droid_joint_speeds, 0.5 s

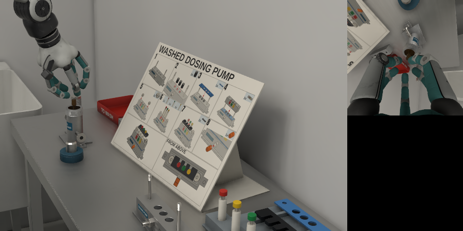R joints -23 12 139 1 3 -73, 478 178 151, 40 17 -90, -11 98 13, 34, tips 0 -25 146, 23 -7 146, 15 20 146, -15 21 147, -23 -7 146. Torso joints 759. Camera 64 -1236 621, 42 84 -35, 90 -44 2

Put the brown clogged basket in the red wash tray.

[0.00, 0.15, 0.00, -0.04, -0.14, 0.04, 0.84, 0.000, 0.006, 0.000, -0.010, 0.002, 0.000, -0.004, -0.004, 0.000, 0.008, -0.010, -0.002, 0.008, 0.002, 0.000, 0.000]
